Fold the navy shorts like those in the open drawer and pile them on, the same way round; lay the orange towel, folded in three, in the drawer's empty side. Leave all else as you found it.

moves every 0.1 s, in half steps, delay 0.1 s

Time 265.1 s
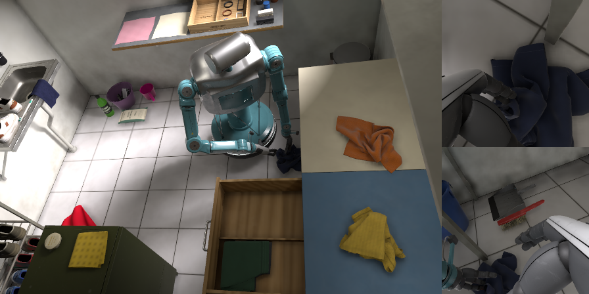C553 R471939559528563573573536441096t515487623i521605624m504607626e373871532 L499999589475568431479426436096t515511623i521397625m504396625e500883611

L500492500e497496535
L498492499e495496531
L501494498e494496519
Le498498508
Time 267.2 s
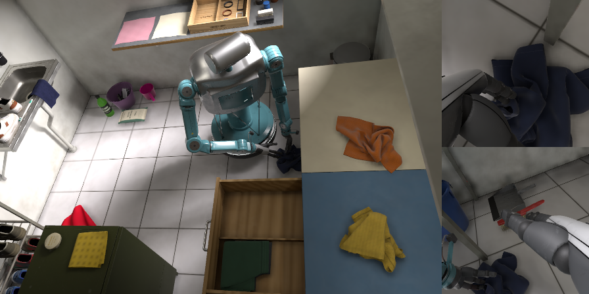C553 R471939559528563573573536441043t569587587i534642598m505650605e373871532 L499999589475568431479427435096t515511623i521397625m504396625e499882619

Rt499501500i500499501m500496505
Rt500500501i500499502m501500500
Rt501500500m500501499
hold
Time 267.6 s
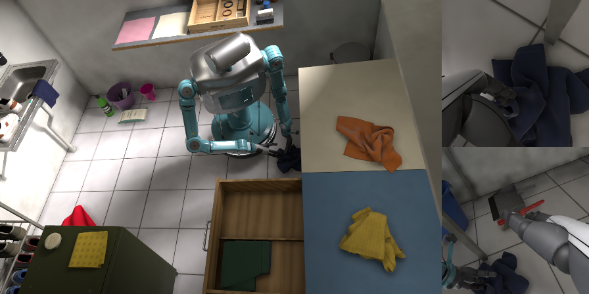C553 R471939559528563573573536441041t569588587i534641600m506648608e373871532 L499999589475568431479427435096t515511623i521397625m504396625e499882619

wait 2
Rt499500500i500498501m500496503
Ri499493506
Ri499497502m500496504
Ri499495505m500495505
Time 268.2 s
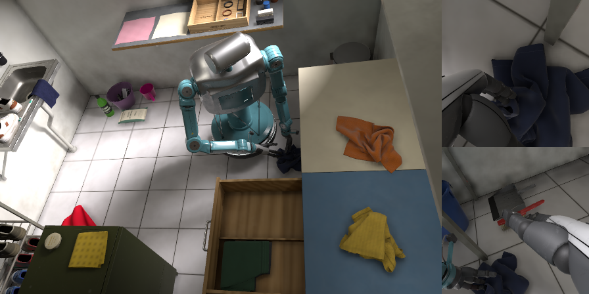C553 R471939559528563573573536441037t568588586i533635605m506646610e373871532 L499999589475568431479427435096t515511623i521397625m504396625e499882619

Rm500496504
Rt498501499i499492506m500492506
Rt496503499i499489508m500487508
Rt495504498i499489507m500486508
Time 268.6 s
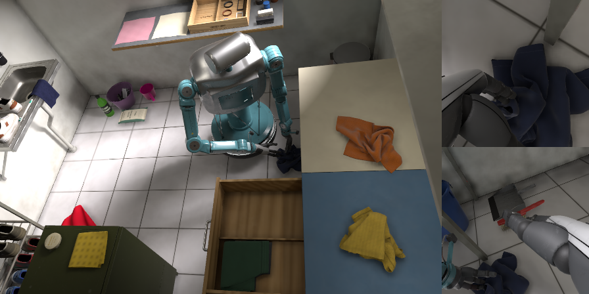C553 R471939559528563573573536441030t567589586i532629610m506639616e373871532 L499999589475568431479427435096t515511623i521397625m504396625e499882619

Rt502499501i501504497m500505496
Ri501508494
hold
Rm500503498
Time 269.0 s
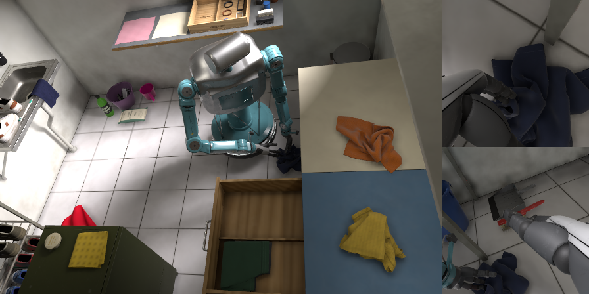C553 R471939559528563573573536441031t568589586i532630609m506640615e373871532 L499999589475568431479427435096t515511623i521397625m504396625e499882619

hold
Ri499492505m500491506
Rm500492505
Ri498490506m500490506
Ri499497502m500497502
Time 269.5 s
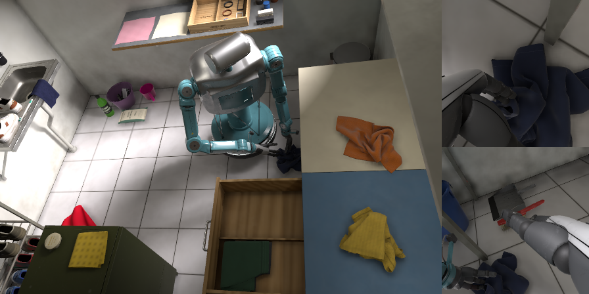C553 R471939559528563573573536441026t569588587i531624613m506634619e373871532 L499999589475568431479427435096t515511623i521397625m504396625e499882619

Ri499494504m500493504
Ri500498501m500496502
Ri500498501
hold
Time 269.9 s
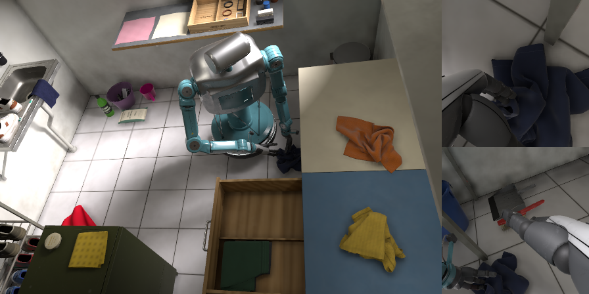C553 R471939559528563573573536441020t569588587i531619616m506627622e373871532 L499999589475568431479427435096t515511623i521397625m504396625e499882619

hold
Ri499489504m500487505
hold
Ri498489504m500487505
Ri498488503m500486504
Ri498488503m500487503
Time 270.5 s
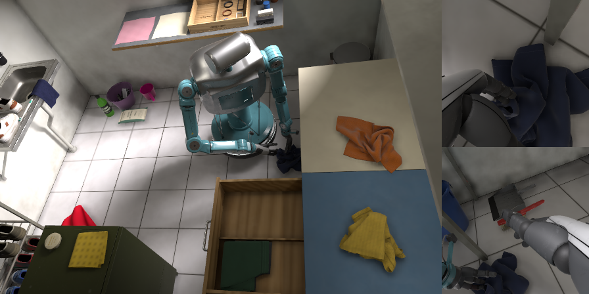C553 R471939559528563573573536441005t569588587i529605621m505611628e373871532 L499999589475568431479427435096t515511623i521397625m504396625e499882619

Ri499488502m500488502
Ri499488501m500488501
Ri499489501m500488500
Ri498488500m500488500
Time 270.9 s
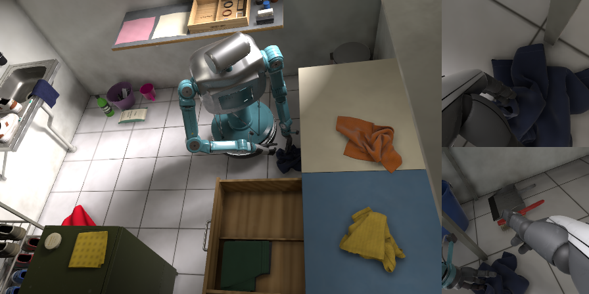C553 R471939559528563573573536441000t569588587i527590623m505595630e373871532 L499999589475568431479427435096t515511623i521397625m504396625e499882619

Ri498489499m500488499
Ri498489499m500487499
Ri499489498m500488498
Ri499489498m500488497
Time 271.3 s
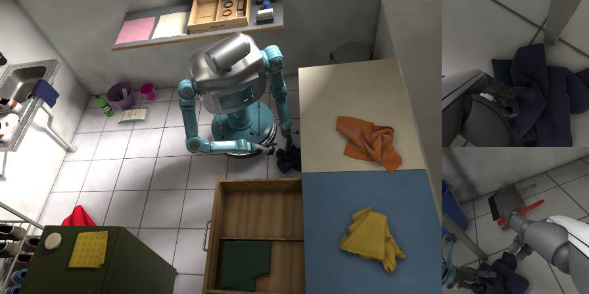C553 R471939559528563573573536441000t569588587i525576622m505579629e373871532 L499999589475568431479427435096t515511623i521397625m504396625e499882619

Ri499490497m500489497
Ri498490497m500488496
Ri500499500m500498500
Ri499496499m500495499
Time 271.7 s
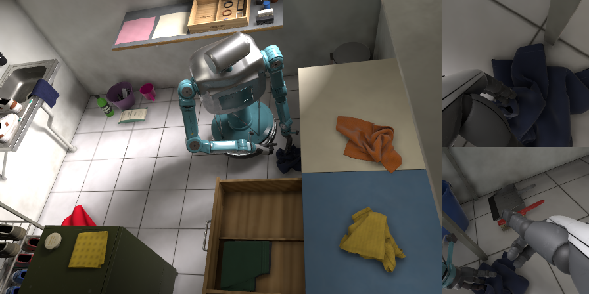C553 R471939559528563573573536441000t569588587i523565619m505567625e373871532 L499999589475568431479427435096t515511623i521397625m504396625e499882619

Rt499500500i499493498m500491497
Rt499501499i499490496m500487495
Rt499501499
Rt497502499i499495497
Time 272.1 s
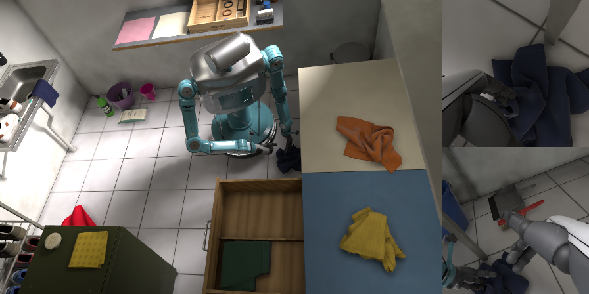C553 R471939559528563573573536441000t568589586i522557616m505557622e373871532 L499999589475568431479427435096t515511623i521397625m504396625e499882619

Rt496502499i500499499m500501500
Rt496502499i500501500m500503501
Rt496503499i501503501m500504501
Rt496503499i500503501m500503501
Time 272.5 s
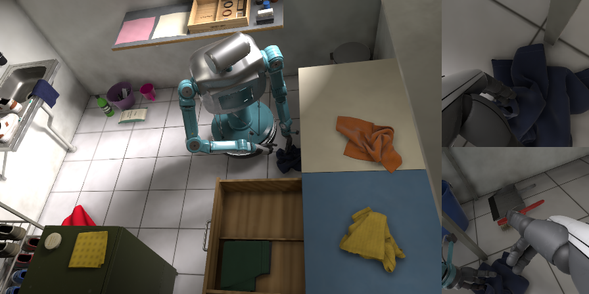C553 R471939559528563573573536441000t563592585i522556615m505557622e373871532 L499999589475568431479427435096t515511623i521397625m504396625e499882619

Rt498501499m500503501
Rt501500500i500502501
Rt503498501
Rt503498501
Rt503498501m500501500
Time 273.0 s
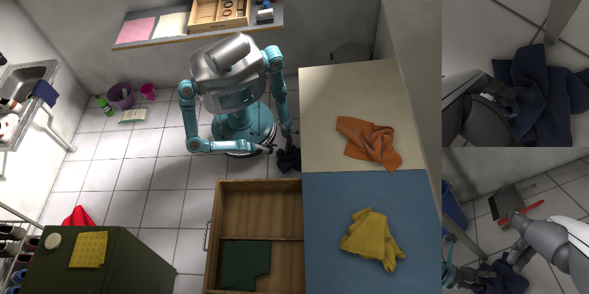C553 R471939559528563573573536441000t563592585i522559616m505560623e373871532 L499999589475568431479427435096t515511623i521397625m504396625e499882619

hold
Rt502498501
Rt502499500
Rt502499500
hold
hold
Rt500499501
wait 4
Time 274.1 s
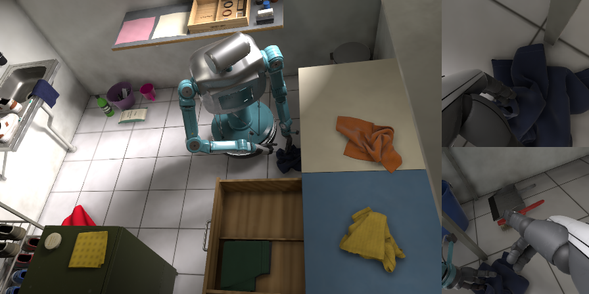C553 R471939559528563573573536441000t568588587i523560616m505561623e373871532 L499999589475568431479427435096t515511623i521397625m504396625e499882619

Ri500501500
hold
Rt501500500
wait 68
Rt500501499i501508503m500503502
Rt497506495i502526506m500520506
Rt494510491i504564495m500552504
Rt490512490i503572479m499577486
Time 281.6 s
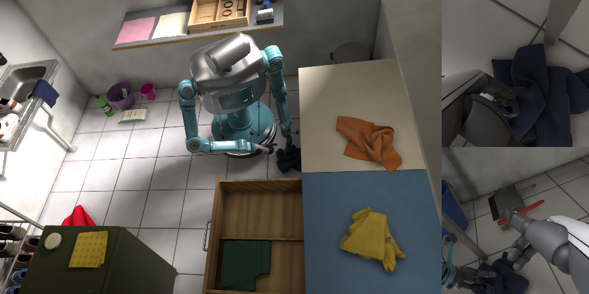C553 R471939559528563573573536441000t567592584i524577622m505573628e373871532 L499999589475568431479427435096t515511623i521397625m504396625e499882619

Rm499568475
Rt494505497m499536480
Rt495503499i500507493m500514488
Ri500497502m500503497
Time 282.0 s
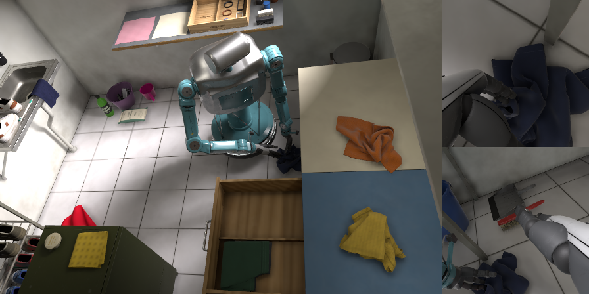C553 R471939558528563572573536441027t558602576i527641600m504647608e373871532 L499999589475568431479427435096t515511623i521397625m504396625e499882619

Rt501499502i498477513m500488507
Rt506495503i497458511m500460514
Rt508494503i497451504m500450508
Rt506495502i498464496m500453496
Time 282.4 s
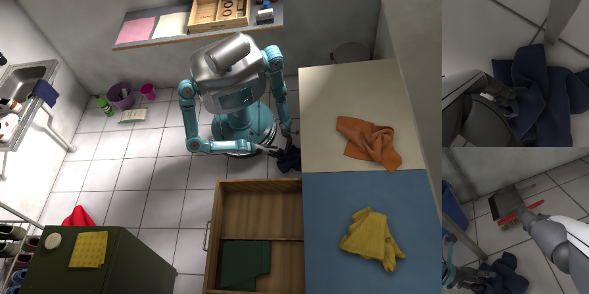C553 R471939559528563573573536441000t559600578i524609612m505622619e373871532 L499999589475568431479427435096t515511623i521397625m504396625e499882619

Rt504497501m500473493
Rt502498501i500493497m500488496
Ri500497497m500495498
Ri500493496m500492496
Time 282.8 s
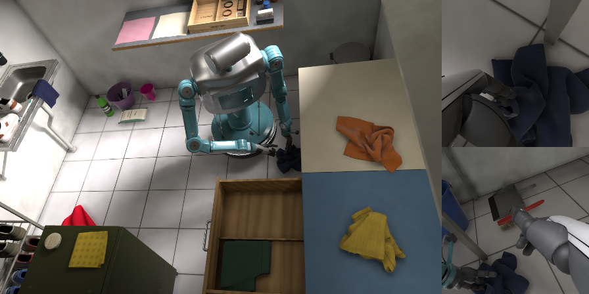C553 R471939559528563573573536441000t564596579i523582607m505587613e373871532 L499999589475568431479427435096t515511623i521397625m504396625e499882619

Ri500486492m500484491
hold
Ri499488492m500487491
Ri499490491m500489490
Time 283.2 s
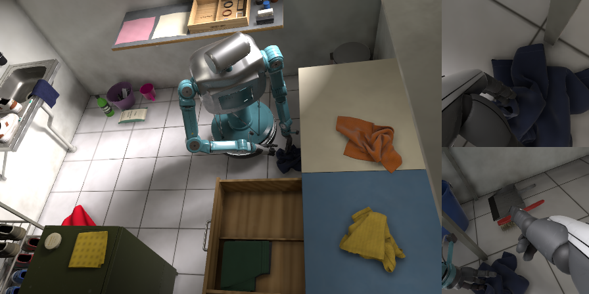C553 R471939559528563573573536441000t564596580i523568598m505571604e373871532 L499999589475568431479427435096t515511623i521397625m504396625e499882619

Ri500491490m500490490
Ri500493490m500492489
Ri500494490m500493489
Ri500494490m500494489
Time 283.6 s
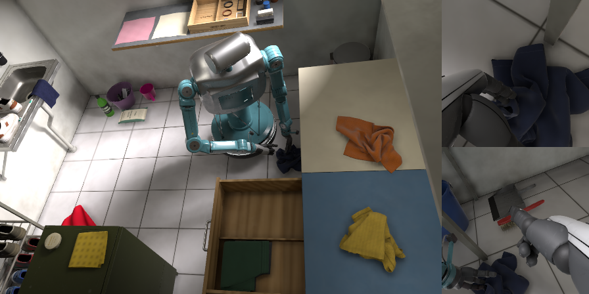C553 R471939559528563573573536441000t564596580i522558588m505560593e373871532 L499999589475568431479427435096t515511623i521397625m504396625e499882619

Ri500494489m500493488
Ri500494489m500494488
Ri500495489m501494488
Ri501500500m501500500
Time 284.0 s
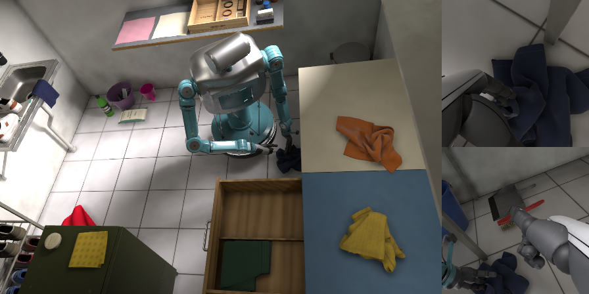C553 R471939559528563573573536441000t564596580i522550572m505551575e373871532 L499999589475568431479427435096t515511623i521397625m504396625e499882619

Rt498501500i500500499m500500499
Rt497502500i500500498m500500498
Rt496502499i500500497m500500497
Ri500500496m500500496
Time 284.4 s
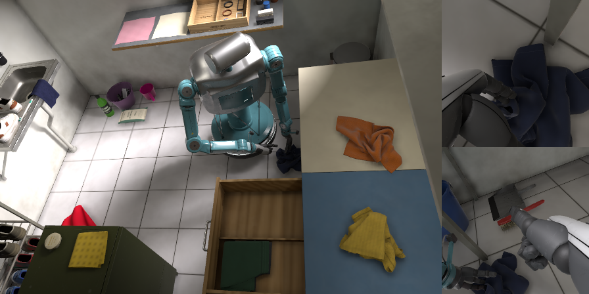C553 R471939559528563573573536441000t563597580i523549569m505549572e373871532 L499999589475568431479427435096t515511623i521397625m504396625e499882619

Ri500500496m500500496
Rt496501500i500500495m500500495
Rt495502499i500501495m500500495
Ri500501496m500501495
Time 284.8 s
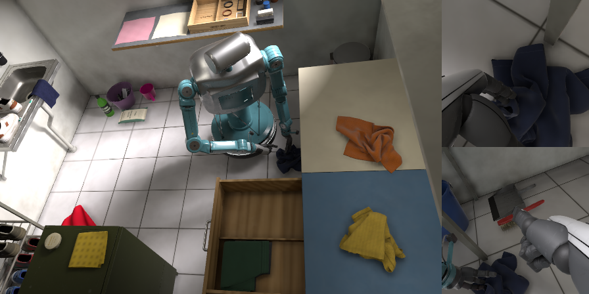C553 R471939559528563573573536441000t559598579i523549564m505550567e373871532 L499999589475568431479427435096t515511623i521397625m504396625e499882619

Rt497501499i500501496m500501495
Ri500501496m500501495
Rt499500500i501501496m500501495
Rt499500500i501501496m500501495
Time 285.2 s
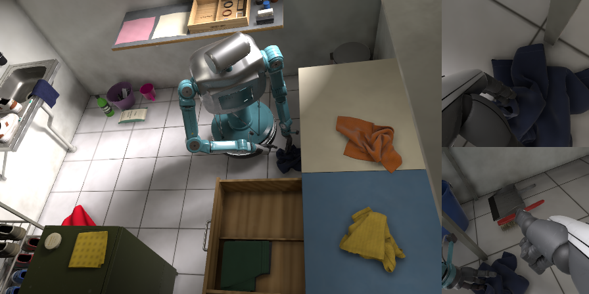C553 R471939559528563573573536441000t555600578i523549560m505549562e373871532 L499999589475568431479427435096t515511623i521397625m504396625e499882619

Ri500501496m500501495
Ri500501496m500502495
Ri500502496m500502495
Rm500502495
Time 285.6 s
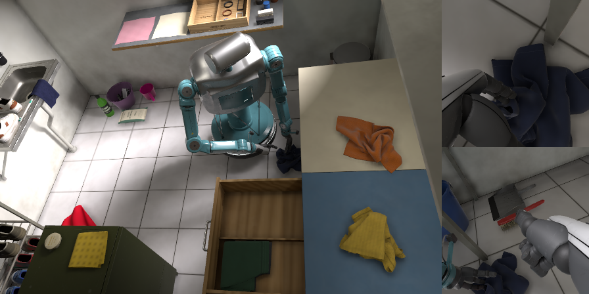C553 R471939559528563573573536441000t554600578i523547558m505547559e373871532 L499999589475568431479427435096t515511623i521397625m504396625e499882619

Ri500502496m500502495
Rt506495504i500494502m500501498
Rt518476517i498486526m500494514
Rt512444536i498501557m499507550
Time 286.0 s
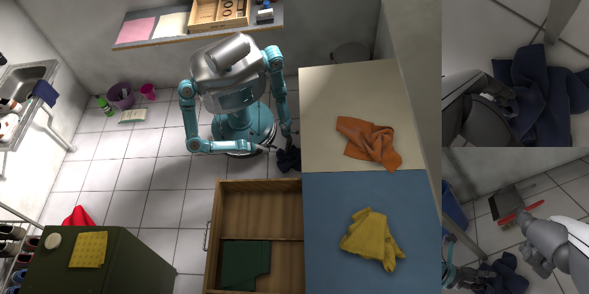C553 R471939559528563573573536441000t555599578i523545555m506546555e373871532 L499999589475568431479427435096t515511623i521397625m504396625e499882619

Rt481415543i498543567m499543567
Rt446411529i500569544m498559553
Rt452442513
Rt473470499i500531497m500523503
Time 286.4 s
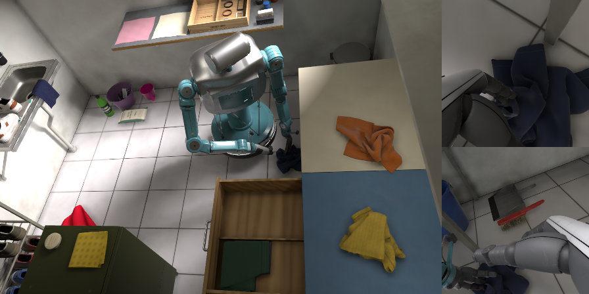C553 R471939559528563572573536441040t548520625i521574627m504576622e373871532 L499999589475568431479427435096t515511623i521397625m504396625e499882619

Rt489487497m500514500
Rt493493498
hold
L500498500
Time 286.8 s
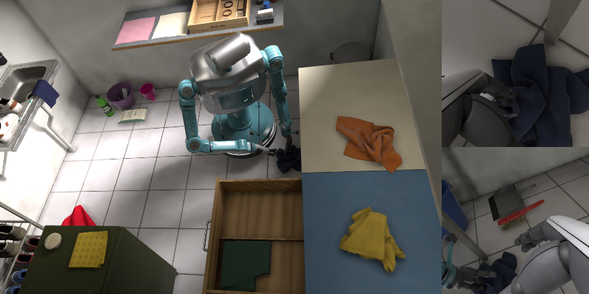C553 R471939559528563573573536441096t516488623i521603625m504605626e373871532 L499999589475568431479427435096t515511623i521397625m504396625e499882619

L497494501
L497486501
L499482502
L503480504
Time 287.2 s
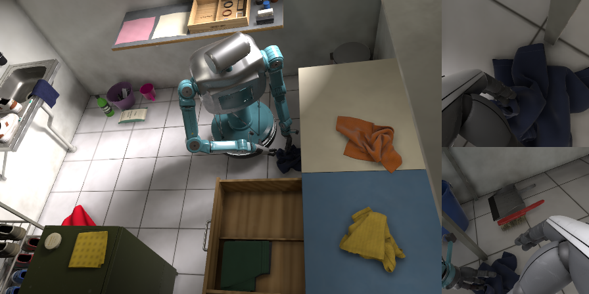C553 R471939559528563573573536441096t515488623i521603625m504606626e373871532 L499999589475568431479427435096t515511623i521397625m504396625e496881624

L501480503
L500482500
L501488498
hold
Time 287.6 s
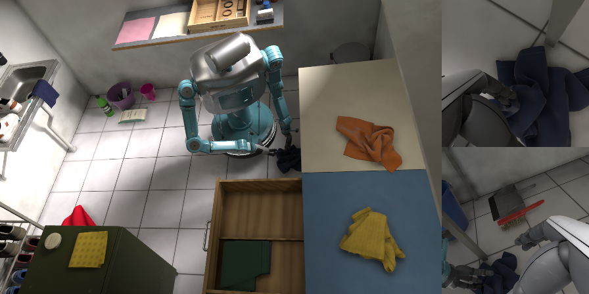C553 R471939559528563573573536441096t515488623i521603625m504606626e373871532 L499998590475568431479427435096t515511623i521397625m504396625e493880629

hold
hold
hold
hold
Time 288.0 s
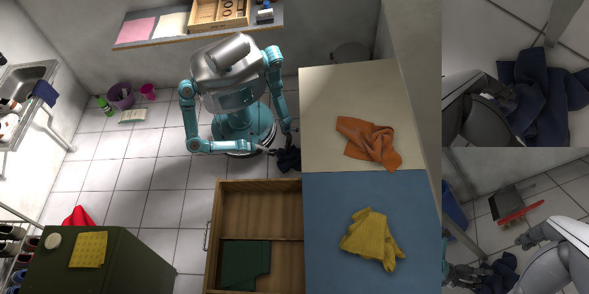C553 R471939559528563573573536441096t515488623i521603625m504606626e373871532 L499997590475568431479427435096t515511623i521397625m504396625e493880630

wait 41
L501498510
L503498520
L504498530
L504500530e514494517
L505502528e516496513
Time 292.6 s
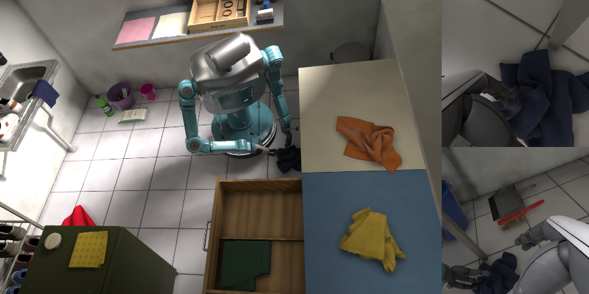C553 R471939559528563573573536441096t515488623i521603625m504606626e373871532 L500997594475568431479427435096t515511623i521397625m504396625e495878633

L505502525e511496508
L503500515e506498506
Le504498502
hold
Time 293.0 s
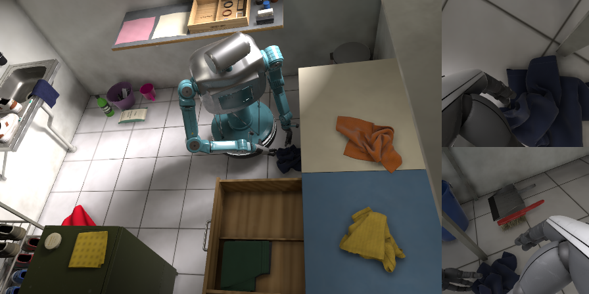C553 R471939559528563572573536441096t515488623i521603625m504606626e373870532 L501997598475568431479427435096t515511623i521397625m504396625e496878634

hold
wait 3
L498502499
hold
hold
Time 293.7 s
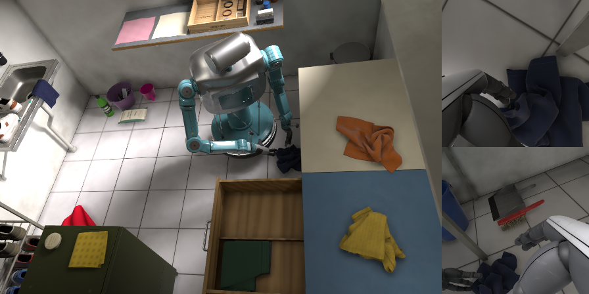C553 R471939559528563573573536441096t515488623i521603625m504606626e373870532 L501998598475568431479427436096t515511623i521397625m504396625e496878634

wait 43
Lt511493502i502491497m500496500
Lt540467499i506478489m500482497
Lt556435483i510465477m501467489
Lt543417466i511468475m501459478
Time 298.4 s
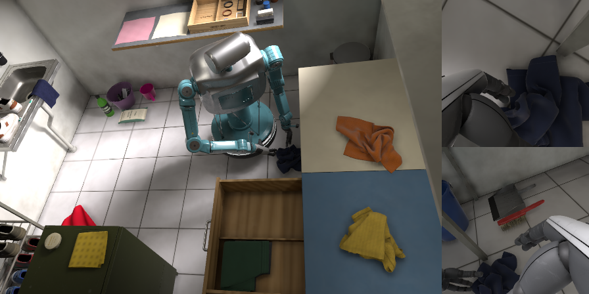C553 R471939559528563573573536441096t515488623i521603625m504606626e373870532 L501998598475568431479427435094t541494626i524385620m504384624e496878634

Lt517431464i508475476m501466476
Lt498459476m501480483
Lt494484491m501492491
Lt496494497
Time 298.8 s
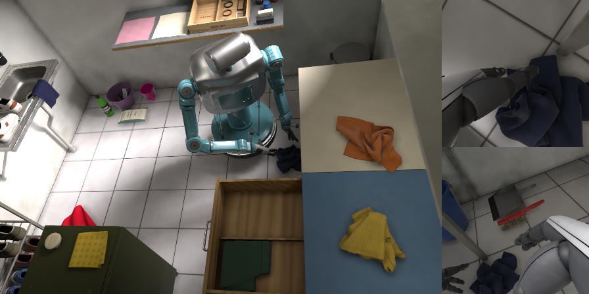C553 R471939559528563573573536441096t515488623i521603625m504606626e373870532 L501998598475568431479427435050t572416588i533357598m505344599e496878634

Lt498498499
Li501500500m500501501
Li500505505m500506507
Li499508508m500509509
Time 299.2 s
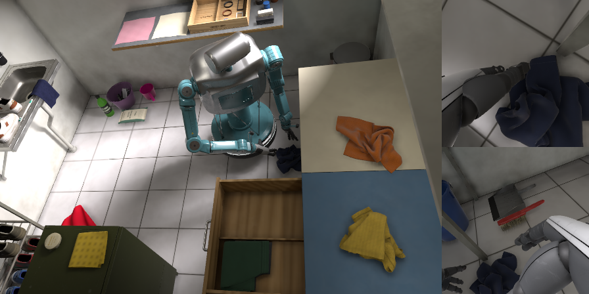C553 R471939559528563573573536441096t515488623i521603625m504606626e373870532 L501998598475568431479427435046t569412587i534357597m506346602e496878634

Li499509509m500508507
Li498513511m500507505
Li498516511m500505503
Lt499500500i499508505m500506503
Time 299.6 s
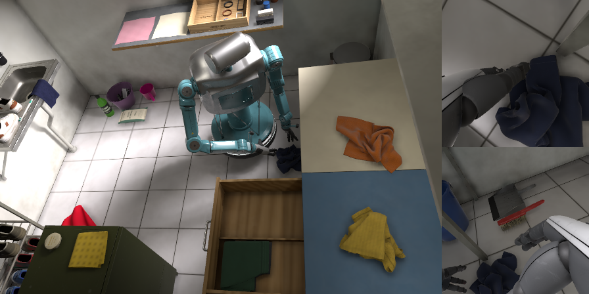C553 R471939559528563573573536441096t515488623i521603625m504606626e373870532 L501998598475568431479427435032t569413587i532370610m506361616e496878634

Li499507503m500506503
Lm500507502
Lt499499500i499505503m500493494
Lt498498499i498514506m500504500
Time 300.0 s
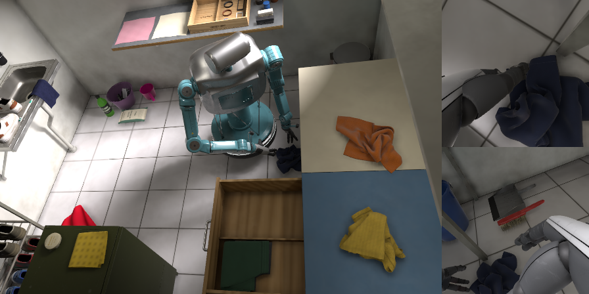C553 R471939559528563573573536441096t515488623i521603625m504606626e373870532 L501998598475568431479427435022t568412587i531380615m506371623e496878634

Lt496497498i497519507m500518507
Lt501501500i500496498m500505503
Lm500498499
Lt503502501i502487495
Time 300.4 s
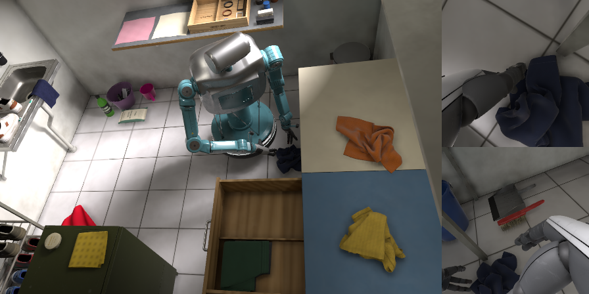C553 R471939559528563573573536441096t515488623i521603625m504606626e373870532 L501998598475568431479427435009t566410586i529393621m506380626e496878634

hold
hold
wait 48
L501498498
L498494495497498501500
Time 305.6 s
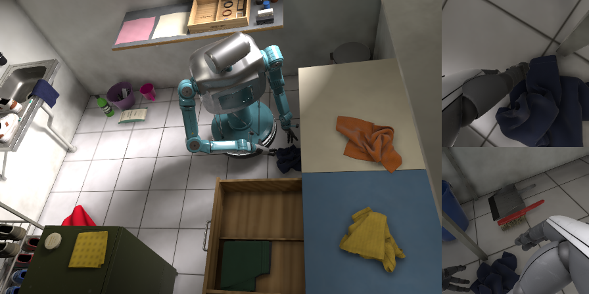C553 R471939559528563573573536441096t515488623i521603625m504606626e373870532 L501998598475568431479427435021t569412587i531380616m506372622e496878634

L496492491495498502500
L495492488495500502500
L497492489495500502500
L497494489495500502500
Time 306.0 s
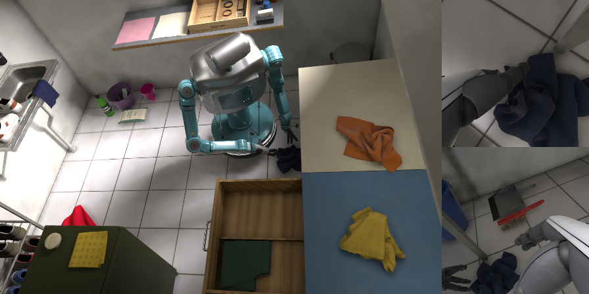C553 R471939559528563573573536441096t515488623i521603625m504606626e373870532 L500996596475565429480424438021t569412587i531380616m506372622e496877635

L498496487495500502500
L498498487
L499500490497500501500
L499500490497500501500
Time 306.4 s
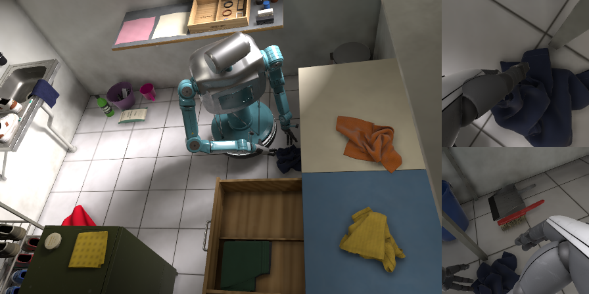C553 R471939559528563573573536441096t515488623i521603625m504606626e373870532 L499995593474563427481422440021t569412587i531380616m506372622e497878635

L499502490497500501500
L497504489497500501500
L498506492497500501500
hold
